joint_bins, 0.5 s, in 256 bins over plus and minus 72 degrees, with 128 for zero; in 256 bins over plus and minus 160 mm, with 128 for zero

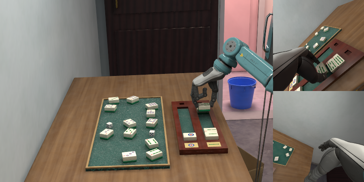R joints 124 -2 -59 66 68 -114 61, 470 24 1391, 0 0 -100, 100 0 0, 96, tips 15 -12 123, 21 106 124, 4 106 125. L joints -8 28 -26 136 -12 -90 55, 331 226 859, 0 1 -100, -94 -35 0, 22, tips 15 -20 124, 15 -70 126, 7 -45 63. Torso joints 358. Base. Camera 33 1584 1424, 35 -87 -35, -93 -36 -5

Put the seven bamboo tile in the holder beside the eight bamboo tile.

128 128 128 128 128 128 128 255 128 128 128 128 128 128 128 128 128 127 128 128 124 128 133 128 18 127 128 127 128 128 128 128 128 128 128 128 128 128
